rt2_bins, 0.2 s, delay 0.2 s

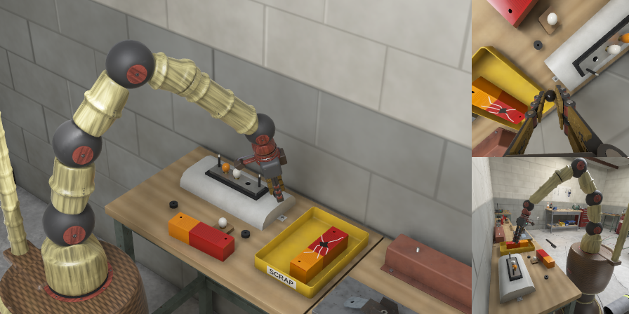R 611 -166 148, 33 4 -94, 50 84 21, 22. Camera -636 -1318 1460, 56 60 -57, 73 -69 0

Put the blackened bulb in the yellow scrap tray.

0 122 105 112 112 114 161 222
